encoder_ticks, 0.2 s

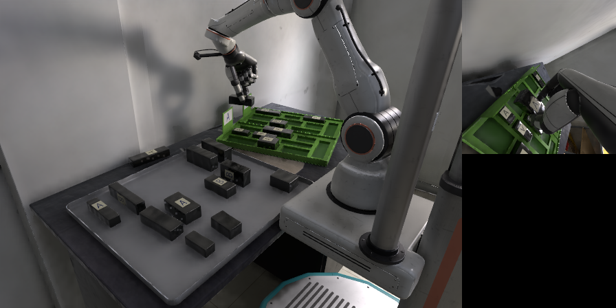R joints 7 29 83 -64 78 46, 664 -205 174, -29 -11 -95, 45 -89 -4, 22, tips 21 37 176, 22 96 177, 9 64 89, -14 61 79, -31 59 72. Torso joints 427. Camera -192 732 573, 62 -63 -46, -71 -70 0
2122,2381,2995,1319,2935,2567,22,21,37,176,22,96,177,9,64,89,-14,61,79,-31,59,72,427

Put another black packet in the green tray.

2149,2424,2979,1290,2944,2625,7,25,73,164,27,61,165,9,64,89,-14,62,79,-31,59,72,427
